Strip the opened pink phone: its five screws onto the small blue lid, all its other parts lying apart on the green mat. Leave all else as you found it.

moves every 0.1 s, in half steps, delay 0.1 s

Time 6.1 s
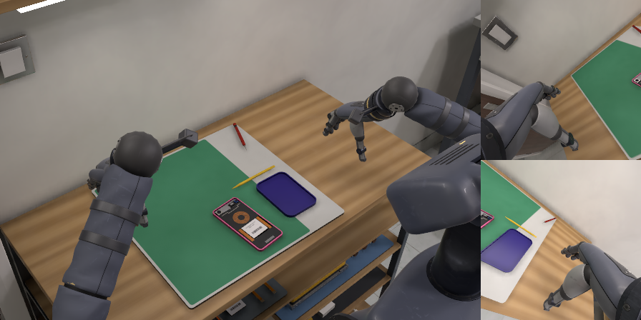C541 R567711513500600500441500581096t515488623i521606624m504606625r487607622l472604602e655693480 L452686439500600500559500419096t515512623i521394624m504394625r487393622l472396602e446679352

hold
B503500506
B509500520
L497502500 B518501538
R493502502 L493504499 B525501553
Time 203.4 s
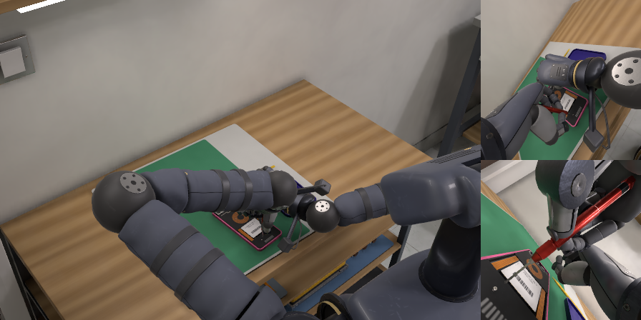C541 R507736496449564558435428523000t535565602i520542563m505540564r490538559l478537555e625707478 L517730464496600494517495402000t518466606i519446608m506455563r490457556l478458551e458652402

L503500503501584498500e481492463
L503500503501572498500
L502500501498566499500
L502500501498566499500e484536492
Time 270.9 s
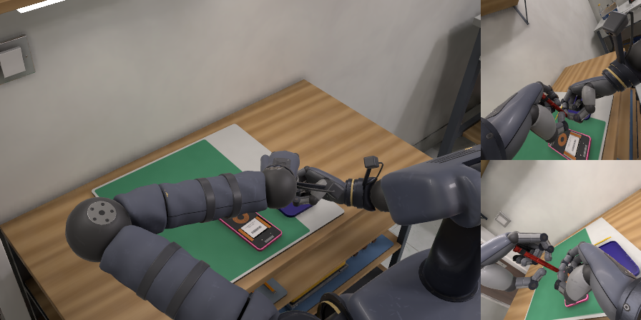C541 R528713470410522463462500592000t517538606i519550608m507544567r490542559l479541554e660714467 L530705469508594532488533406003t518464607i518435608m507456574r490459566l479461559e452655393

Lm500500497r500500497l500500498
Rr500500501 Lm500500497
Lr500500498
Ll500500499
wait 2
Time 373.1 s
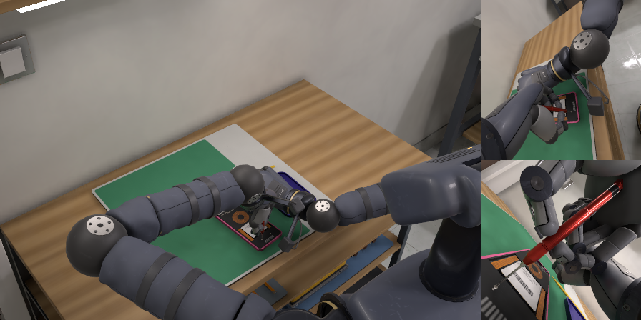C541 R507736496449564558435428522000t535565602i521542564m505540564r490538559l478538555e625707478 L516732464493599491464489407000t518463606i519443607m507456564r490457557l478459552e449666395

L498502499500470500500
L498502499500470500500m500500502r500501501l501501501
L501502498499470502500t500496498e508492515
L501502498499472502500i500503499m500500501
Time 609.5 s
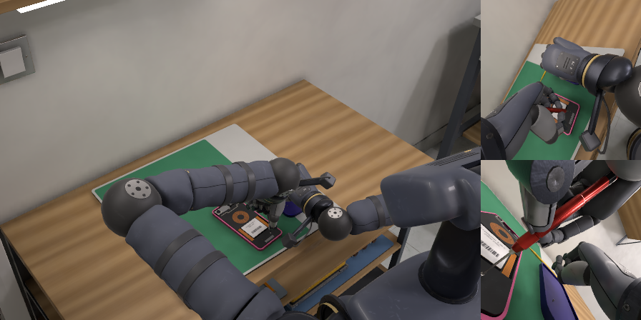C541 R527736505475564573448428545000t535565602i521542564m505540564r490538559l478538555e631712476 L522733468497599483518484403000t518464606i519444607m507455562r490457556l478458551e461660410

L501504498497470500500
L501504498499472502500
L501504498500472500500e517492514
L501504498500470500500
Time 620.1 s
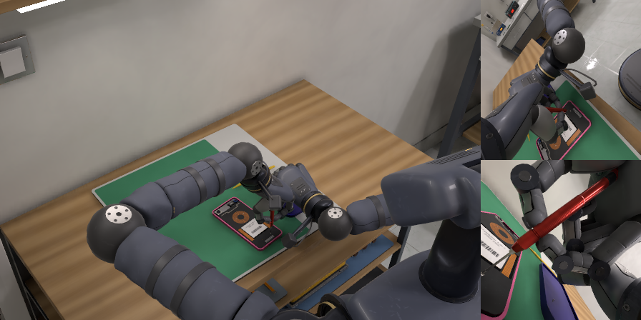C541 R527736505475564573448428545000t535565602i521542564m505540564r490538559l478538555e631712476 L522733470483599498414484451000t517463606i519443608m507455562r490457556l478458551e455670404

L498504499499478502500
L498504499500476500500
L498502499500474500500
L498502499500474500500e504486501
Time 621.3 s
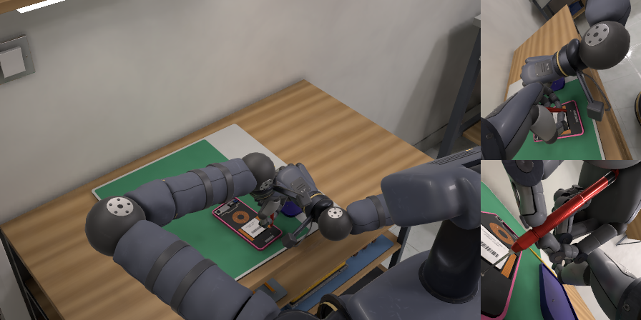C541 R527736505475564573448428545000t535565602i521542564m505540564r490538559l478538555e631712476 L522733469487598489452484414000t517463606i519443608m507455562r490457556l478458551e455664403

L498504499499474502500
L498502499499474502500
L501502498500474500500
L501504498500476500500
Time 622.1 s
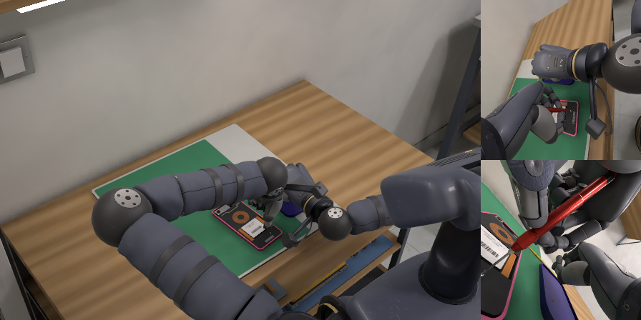C541 R527736505475564573448428545000t535565602i521542564m505540564r490538559l478538555e631712476 L521733468492598485488484402000t517463606i519443608m507455562r490457556l478458551e458661406

L501502498500488500500
L500502500500494500500
L500504500
hold
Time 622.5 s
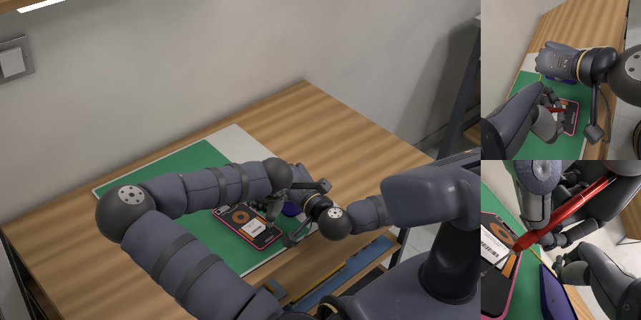C541 R527736505475564573448428545000t535565602i521542564m505540564r490538559l478538555e631712476 L521733468493598484498484401000t517463606i519444608m507455562r490457556l478458551e459661407

L500502500499500502500
hold
hold
hold
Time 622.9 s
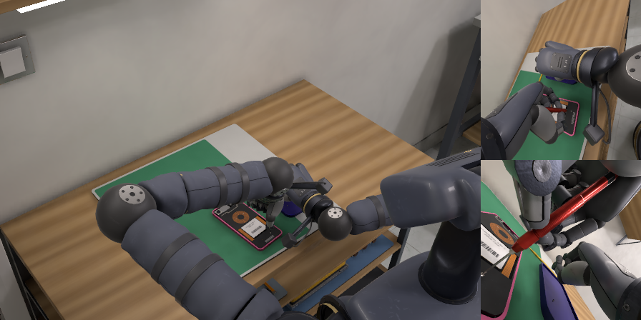C541 R527736505475564573448428545000t535565602i521542564m505540564r490538559l478538555e631712476 L521733468493598484498484401000t517463606i519444608m507455562r490457556l478458551e459661407

L501504498500494500500
L501504498500486500500
L500502497500480500500
L500502497500476500500e512490510
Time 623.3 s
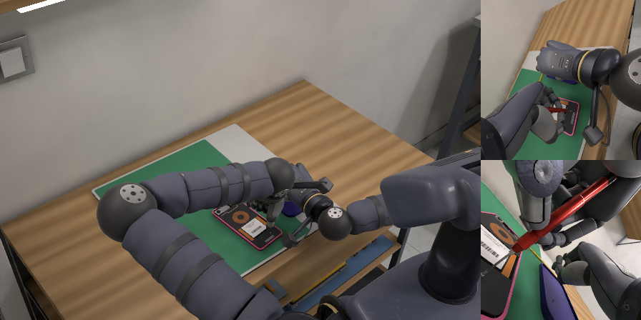C541 R527736505475564573448428545000t535565602i521542564m505540564r490538559l478538555e631712476 L521733468494598484504484401000t517463606i519444608m507455562r490457556l478458551e460661408

L501504498500472500500
L501504498498470499500
L501502498497470500500
L501502498499472502500
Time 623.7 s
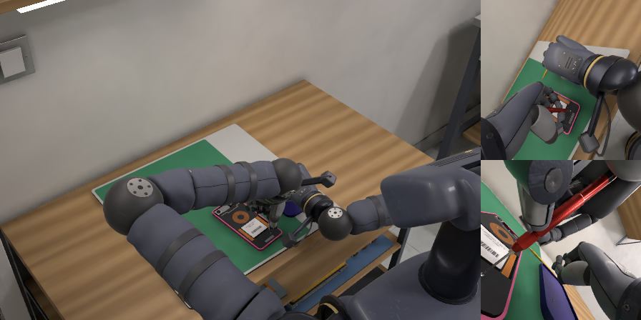C541 R527736505475564573448428545000t535565602i521542564m505540564r490538559l478538555e631712476 L522733468498599483523484404000t517463606i519444608m507455562r490457556l478458551e462660410

L501502498500472500500
L501502498500472500500
L501504498500470500500
L501504498500470500500
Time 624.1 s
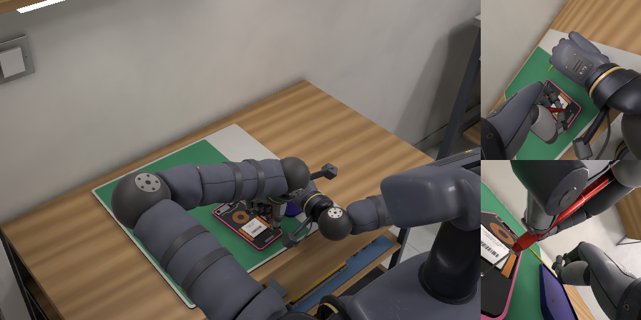C541 R527736505475564573448428545000t535565602i521542564m505540564r490538559l478538555e631712476 L522733468501598483543484411000t517463606i519444608m507455562r490457556l478458551e465659413

L501502498497472500500
L501502498497472500500e518494515
L501504498500472500500
L501504498500470500500
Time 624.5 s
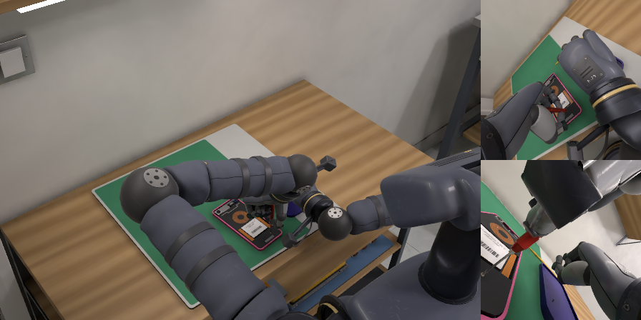C541 R527736505475564573448428545000t535565602i521542564m505540564r490538559l478538555e631712476 L522733467505598483561483423000t517463606i519444608m507455562r490457556l478458551e468659416

L501502498500470500500
L501502498500472500500
L501504498498472499500
L503504500497472500500
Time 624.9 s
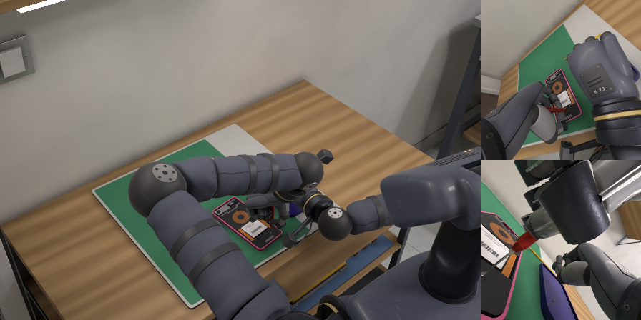C541 R527736505475564573448428545000t535565602i521542564m505540564r490538559l478538555e631712476 L522733467509599485577484438000t517463606i519444608m507455562r490457556l478458551e470659418

L503502500499470502500
L501502498500470500500
L501502498500472500500t503491496
L502502501500472500500e512502510
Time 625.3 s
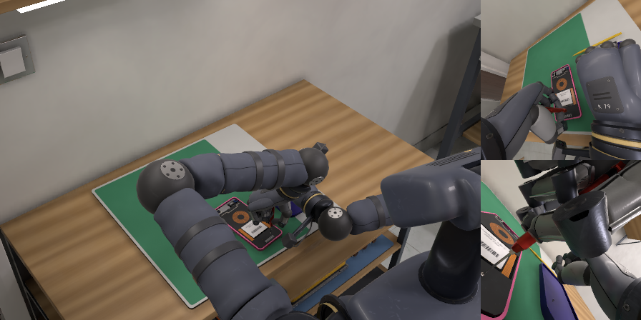C541 R527736505475564573448428545000t535565602i521542564m505540564r490538559l478538555e631712476 L523733467512598487588484456000t517463606i519444608m507455562r490457556l478458551e473660421

L502504501498472499500
L503504500498470499500
L501500498500470500500t502494497i501504498
L501498498500472500500t501494497
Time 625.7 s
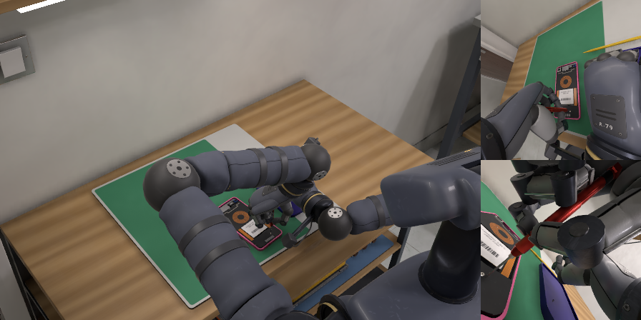C541 R527736505475564573448428545000t535565602i521542564m505540564r490538559l478538555e631712476 L523733467515598490596483476000t518463606i519444608m507455562r490457556l478458551e476661423

L501500498500472500500e512498507
L502500501500472500500
L502500501500472500500
L501500498500472500500
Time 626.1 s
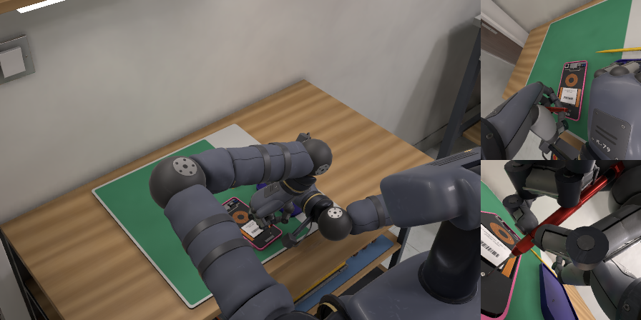C541 R527736505475564573448428545000t535565602i521542564m505540564r490538559l478538555e631712476 L523733467516598493599483498000t518463606i519443608m507455562r490457556l478458551e478661425

L501500498500478500500
L500500500500486500500
L500500500
hold
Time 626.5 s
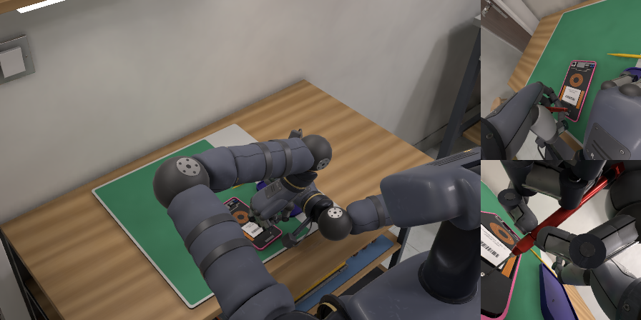C541 R527736505475564573448428545000t535565602i521542564m505540564r490538559l478538555e631712476 L523733467517598496598483514000t518463606i519443608m507455562r490457556l478458551e479662426

hold
L500496500
L500494500
L500492500
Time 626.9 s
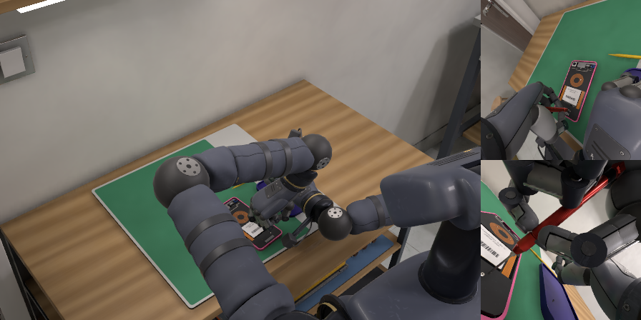C541 R527736505475564573448428545000t535565602i521542564m505540564r490538559l478538555e631712476 L523733467517598496598483514000t518463606i519443608m507455562r490457556l478458551e479662426

L501492498
L500494500
L500494500
hold
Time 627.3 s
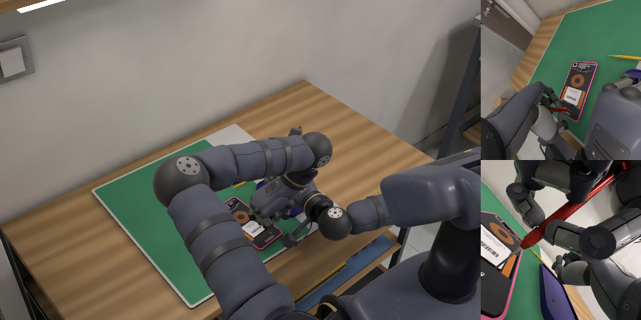C541 R527736505475564573448428545000t535565602i521542564m505540564r490538559l478538555e631712476 L523732467517598496598483514000t518463606i519443608m507455562r490457556l478458551e479662425

hold
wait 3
L500500500497514500500
L499502502497532500500e498480493
L497502500498552499500e496464486
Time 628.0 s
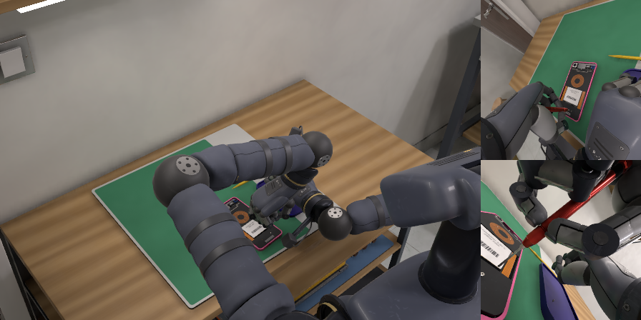C541 R527736505475564573448428545000t535565602i521542564m505540564r490538559l478538555e631712476 L523731467517598495598484510000t518463606i519443608m507455562r490457556l478458551e479661425

L497498500500570500500
L496496502500586500500
L496498502500594500500i501505497
L497500503500598500500t500493496i501506496
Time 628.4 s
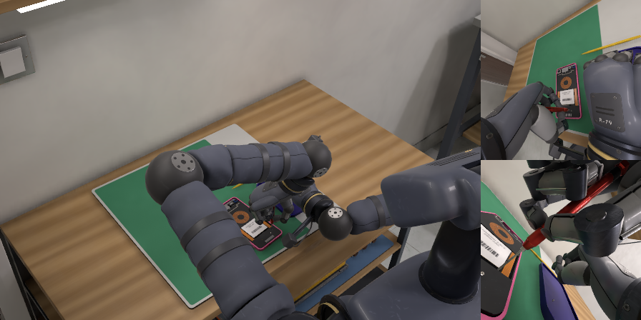C541 R527736505475564573448428545000t535565602i521542564m505540564r490538559l478538555e631712476 L523731467512598486591483462000t518463606i519443608m507455562r490457556l478458551e476656421

L499498504500598500500t500492496i501507496
L500498503500598500500
L499500502500598500500e452510455
L499500502500598500500
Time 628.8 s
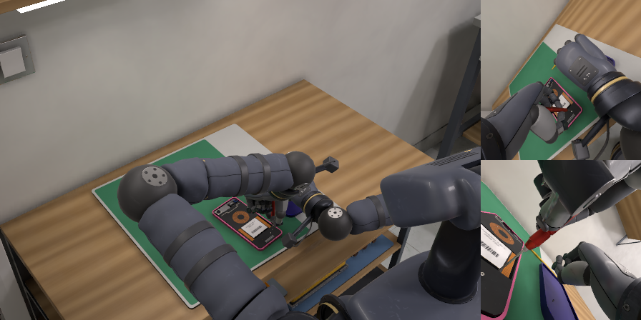C541 R527736505475564573448428545000t535565602i521542564m505540564r490538559l478538555e631712476 L522731468500598481541483410000t517463606i519444608m507455562r490457556l478458551e465658413

L500500503501598498500
L503500503501596498500e468516466
L502500501500594500500
L503500503500592500500
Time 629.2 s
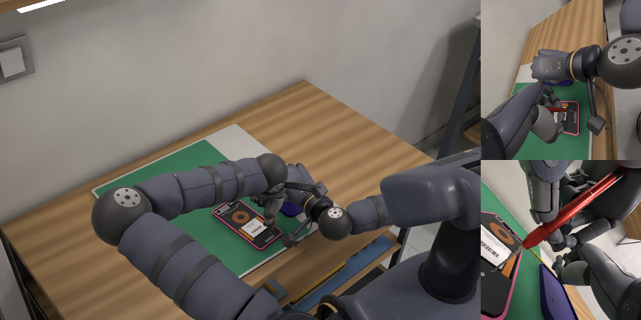C541 R527736505475564573448428545000t535565602i521542564m505540564r490538559l478538555e631712476 L522731469488598487470483406000t517463606i519444608m507455562r490457556l478458551e457661405

L503500503500592500500
L502500501500592500500
L502500501500594500500
L503500500500588500500e511532522
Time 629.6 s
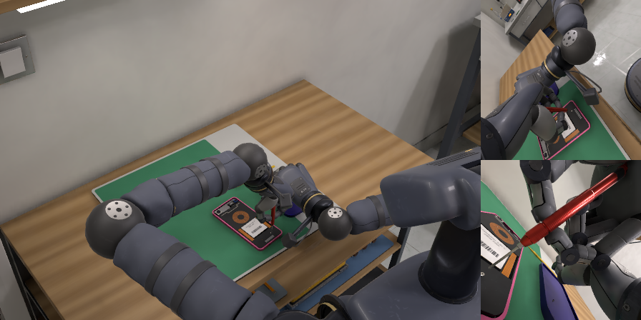C541 R527736505475564573448428545000t535565602i521542564m505540564r490538559l478538555e631712476 L522731469482598497417483447000t517463606i519444608m507455562r490457556l478458551e455667404

L503500500500578500500
L503500500500562500500
L503502500500544500500t502493496i501506497
L501504498500526500500t502494497i501505498
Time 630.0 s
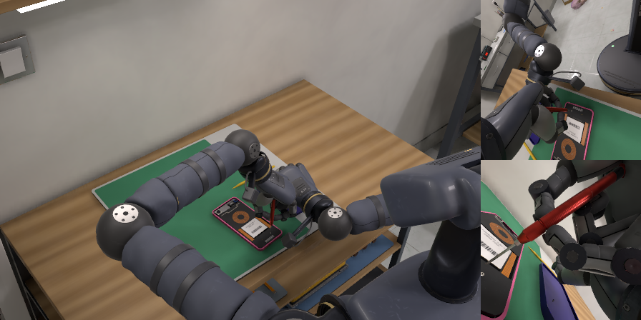C541 R527736505475564573448428545000t535565602i521542564m505540564r490538559l478538555e631712476 L523731470483598508401483500000t517463606i519444608m507455562r490457556l478458551e458674409

L501504498
Lt501494497
L500502500500498500500
L500502500500496500500
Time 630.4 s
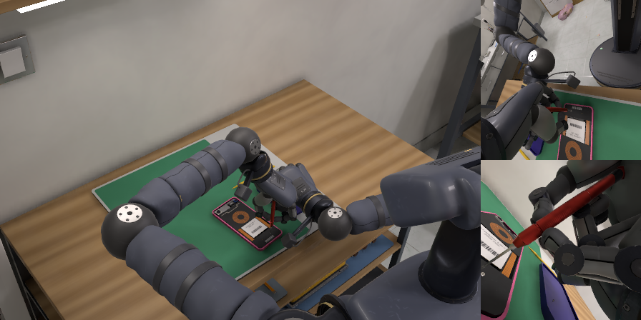C541 R527736505475564573448428545000t535565602i521542564m505540564r490538559l478538555e631712476 L523732470485598510402483512000t518463607i519444608m507455562r490457556l478458551e459675410

L500502500500494500500
L500500500500492500500e497488495
L500500500500492500500e497488495
Le498500499
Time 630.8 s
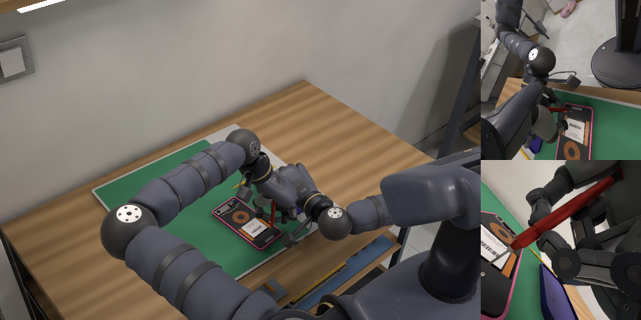C541 R527736505475564573448428545000t535565602i521542564m505540564r490538559l478538555e631712476 L523732470484598509402484508000t518463607i519444608m507455562r490457556l478458551e458674410

L500500500500496500500
hold
hold
hold
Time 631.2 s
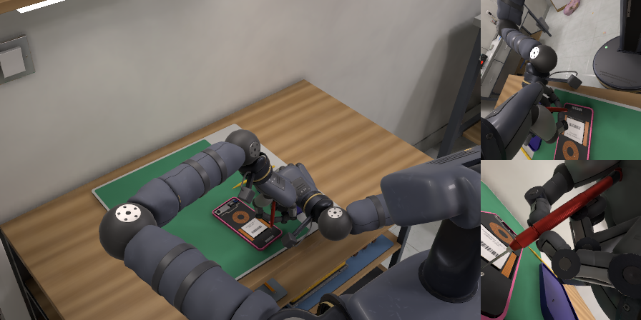C541 R527736505475564573448428545000t535565602i521542564m505540564r490538559l478538555e631712476 L523732470484598508401484505000t518463607i519444608m507455562r490457556l478458551e458674409

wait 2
L499496502506500499500
L500496503510502498500
hold
L500500500501502498500
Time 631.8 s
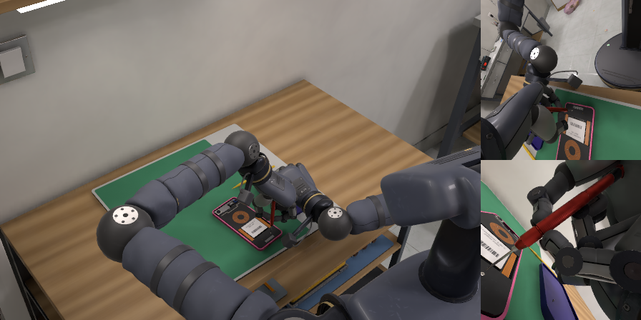C541 R527736505475564573448428545000t535565602i521542564m505540564r490538559l478538555e631712476 L523732470485598512401484505000t518463607i519444608m507455562r490457556l478458551e457674408

hold
L500502500500498500500
L500502500500494500500
L500500500500494500500
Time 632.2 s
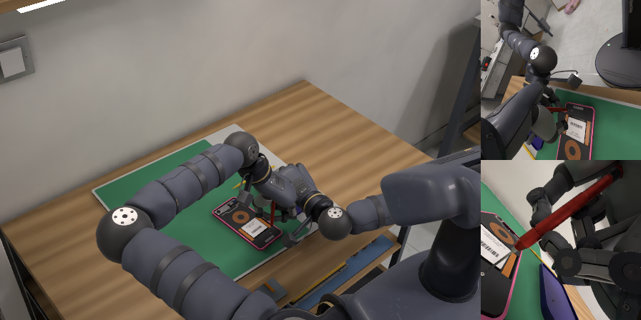C541 R527736505475564573448428545000t535565602i521542564m505540564r490538559l478538555e631712476 L523732470485598512401485504000t518463607i519444608m507455562r490457556l478458551e457675408

L500500500500494500500
L500500500500494500500
L501500498500496500500
hold
